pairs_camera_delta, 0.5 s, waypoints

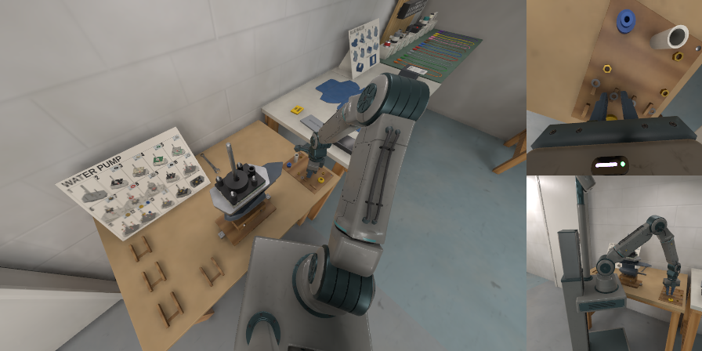R 234 -12 888, 0 58 82, 30 -78 55, 24. Base. Head 9 55. Camera 740, 0 -58 -82

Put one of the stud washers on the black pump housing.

position x=+0 y=+2 z=+3 rotation rx=+0.1 ry=+0.0 rz=+0.0 grip=-11 | base forward=+0 left=+0 turn_left=+0.0
